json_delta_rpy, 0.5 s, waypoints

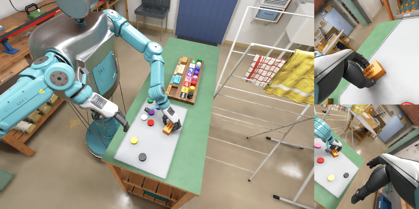R 369 -330 308, 0 0 -100, 100 0 0, 96, tips 15 -12 123, 21 106 124, 4 106 125. L 556 -107 37, 0 0 -100, -97 25 0, 38, tips 15 -20 124, 24 -72 126, 7 -73 125. Base. Camera 602 -576 797, -17 60 -78, 95 32 4

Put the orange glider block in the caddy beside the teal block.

{"right": {"position": {"x": 0.0, "y": -0.1, "z": 0.1}}, "left": {"position": {"x": 0.2, "y": 0.6, "z": 12.6}, "grip": 0.22, "thumb": {"thumb_x": 2.0, "thumb_y": -23.4, "thumb_z": -5.9}, "index": {"index_x": -2.1, "index_y": 13.2, "index_z": -3.0}, "middle": {"middle_x": -1.0, "middle_y": 9.9, "middle_z": -3.0}}}
